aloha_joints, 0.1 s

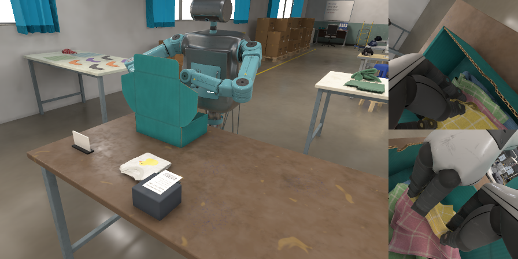R joints 66 39 -75 106 82 -47 -36, 445 -37 886, 16 15 -98, -1 99 15, 0, tips 13 35 125, 17 50 125, 4 50 125. L joints 71 20 -83 114 57 -69 0, 374 -33 887, 15 16 -98, -3 99 15, 0, tips 13 -37 125, 23 -48 125, 4 -51 126. Torso joints 300. Base. Camera 1413 771 1395, -76 -50 -42, -56 83 3
[1.242, 0.351, -1.448, 1.981, 1.002, -1.211, -0.006, 0.00, 0.013, -0.037, 0.125, 0.023, -0.048, 0.125, 0.004, -0.051, 0.126, 1.147, 0.682, -1.317, 1.851, 1.432, -0.812, -0.632, 0.00, 0.013, 0.035, 0.125, 0.017, 0.050, 0.125, 0.004, 0.050, 0.125, 0.300, 0.000, 0.000, 0.000]

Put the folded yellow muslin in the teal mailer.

[1.228, 0.301, -1.468, 1.933, 0.972, -1.207, 0.002, 0.00, 0.017, -0.057, 0.118, 0.020, -0.036, 0.120, 0.005, -0.043, 0.122, 1.119, 0.712, -1.310, 1.834, 1.479, -0.795, -0.717, 0.00, 0.017, 0.056, 0.118, 0.019, 0.036, 0.120, 0.004, 0.045, 0.123, 0.300, 0.000, 0.000, 0.000]
